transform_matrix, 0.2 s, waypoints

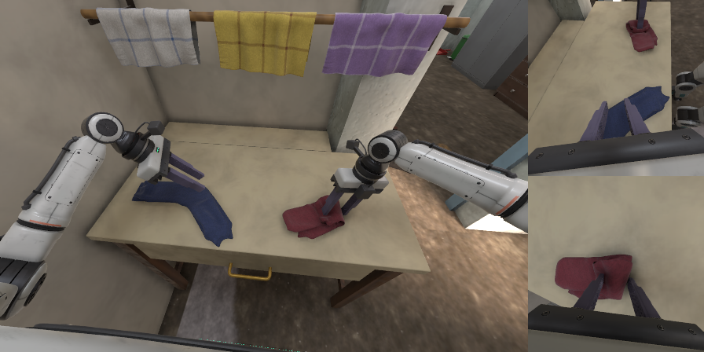R 497 -182 804, -4 17 -98, 20 -96 -18, 56. L 509 240 880, 19 -53 -83, -94 -33 0, 38. Base. Head 6 49. Camera 147 8 1340, 66 7 -75, 10 -100 0
right matrix: 0.979 0.199 -0.036 0.497 0.202 -0.964 0.175 -0.182 -0.001 -0.178 -0.984 0.804; gripper: 0.056
left matrix: 0.275 -0.942 0.191 0.509 -0.779 -0.335 -0.530 0.240 0.563 -0.003 -0.826 0.880; gripper: 0.038
base: 0.000 0.000 0.000
head: 0.099 0.850

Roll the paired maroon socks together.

right matrix: 0.979 0.198 -0.038 0.497 0.202 -0.965 0.169 -0.182 -0.003 -0.173 -0.985 0.804
left matrix: 0.271 -0.944 0.188 0.509 -0.775 -0.330 -0.538 0.241 0.570 0.000 -0.821 0.880
